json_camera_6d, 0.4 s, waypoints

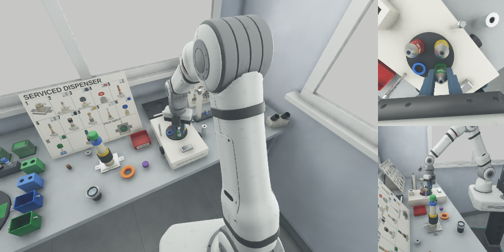R -44 22 777, 0 69 72, 98 15 -15, 22. Base. Camera 1525, 0 -69 -72
{"arm": {"position": [-0.044, 0.022, 0.777], "rotation": [0.211, -0.703, 0.679, 0.977, 0.152, -0.147], "gripper": 0.022}, "base": [0.000, 0.000, 0.000]}

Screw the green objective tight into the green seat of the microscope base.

{"arm": {"position": [-0.044, 0.022, 0.776], "rotation": [0.936, -0.257, 0.241, 0.353, 0.669, -0.654], "gripper": 0.016}, "base": [0.000, 0.000, 0.000]}
